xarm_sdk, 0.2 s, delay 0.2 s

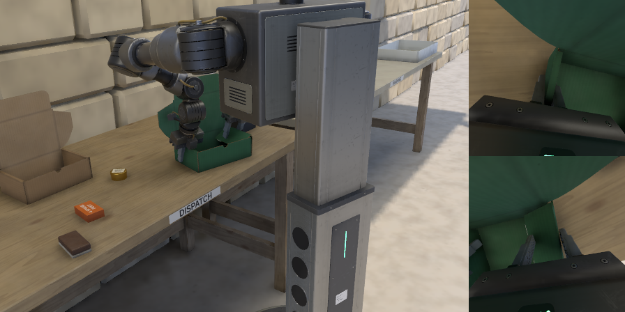R 502 -121 70, 35 6 -93, 4 -100 -5, 50. L 509 94 25, 40 1 -92, 3 -100 0, 9. Base. Camera -861 831 645, 76 -53 -37, -58 -81 -3
right.set_servo_cartesian([502.0, -121.2, 70.4, -176.9, -20.8, 0.9])
right.set_gripper_position(384)
left.set_servo_cartesian([508.7, 94.4, 25.5, 179.9, -23.8, 2.0])
left.set_gripper_position(70)
base.move(0.0, 0.0, 0.0)

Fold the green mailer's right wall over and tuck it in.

right.set_servo_cartesian([517.4, -136.2, 36.4, -179.8, -23.8, 1.5])
left.set_servo_cartesian([509.3, 94.6, 15.3, 180.0, -23.9, 2.2])
left.set_gripper_position(2)
